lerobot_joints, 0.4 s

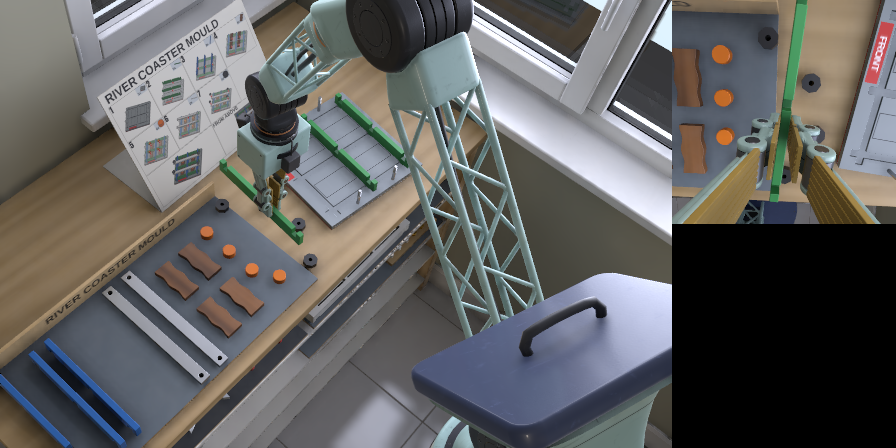R joints 14 37 113 2 30 -10, 709 -159 915, 0 2 -100, -10 -99 -2, 11. Torso joints 121. Camera 72 567 2289, 30 -47 -83, -76 -65 9
{"j1.pos": 13.7, "j2.pos": 37.2, "j3.pos": 113.2, "j4.pos": 2.1, "j5.pos": 30.0, "j6.pos": -9.6, "grip.pos": 6, "t1.pos": 121.1}

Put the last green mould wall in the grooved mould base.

{"j1.pos": 21.0, "j2.pos": 39.8, "j3.pos": 108.7, "j4.pos": 0.5, "j5.pos": 31.4, "j6.pos": -14.2, "grip.pos": 0, "t1.pos": 121.1}
